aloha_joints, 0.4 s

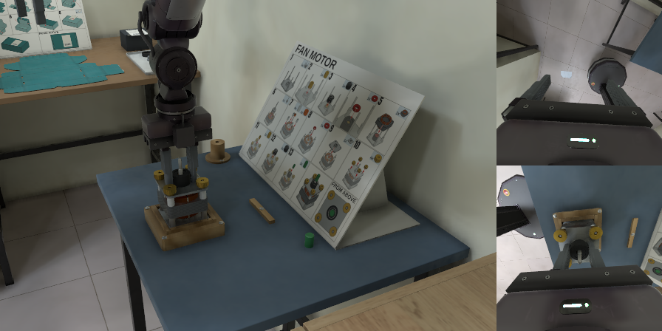R joints 98 37 -122 110 -62 -3 86, 416 -159 107, 0 0 -100, 96 -27 0, 33. L joints -10 123 4 111 -71 27 120, 401 425 309, 0 0 -100, 0 -100 0, 110. Torso joints 822. Base. Camera -24 -851 546, 58 67 -46, 76 -66 0
[-0.171, 2.144, 0.074, 1.942, -1.231, 0.477, 2.097, 1.00, 1.709, 0.653, -2.135, 1.916, -1.079, -0.054, 1.496, 0.30, 0.822, 0.000, 0.000, 0.000]

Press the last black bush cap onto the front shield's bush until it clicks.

[-0.158, 2.141, 0.068, 1.947, -1.236, 0.477, 2.096, 1.00, 1.716, 0.661, -2.132, 1.937, -1.084, -0.064, 1.503, 0.00, 0.821, 0.000, 0.000, 0.000]
